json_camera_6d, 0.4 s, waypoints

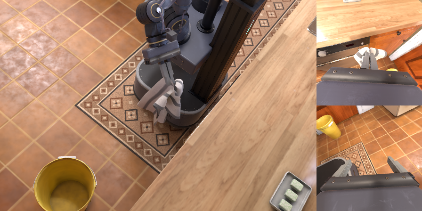R -120 -598 1902, -66 70 28, -55 -70 46, 110. L 37 -80 1086, 28 92 28, -86 37 -34, 3. Camera 1872, 14 -48 -86
{"right": {"position": [-0.120, -0.598, 1.902], "rotation": [-0.517, -0.146, -0.844, -0.546, -0.703, 0.456], "gripper": 0.110}, "left": {"position": [0.037, -0.080, 1.086], "rotation": [0.421, 0.147, -0.895, -0.863, 0.370, -0.345], "gripper": 0.003}}

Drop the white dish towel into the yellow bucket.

{"right": {"position": [-0.120, -0.598, 1.902], "rotation": [-0.516, -0.146, -0.844, -0.546, -0.703, 0.456], "gripper": 0.110}, "left": {"position": [-0.091, -0.010, 1.129], "rotation": [0.229, 0.200, -0.953, -0.972, 0.104, -0.212], "gripper": 0.000}}
